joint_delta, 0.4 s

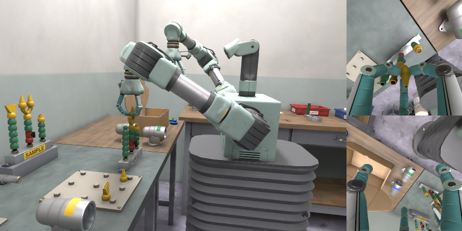R joints 150 47 -106 95 -109 151 79, 358 -285 334, 0 0 -100, 0 100 0, 142, tips 0 -82 147, 71 41 147, -71 41 147. L joints 123 13 -99 85 -95 112 -68, 472 14 190, 0 -1 -100, -21 -98 1, 19, tips 0 19 132, 14 -8 132, -15 -9 132. Torso joints 246. Base. Camera 170 951 384, 14 -97 -19, -99 -15 3

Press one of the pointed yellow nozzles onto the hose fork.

R498498499496500499499500 L476505499522490476526486t500476480i469517464m531518465
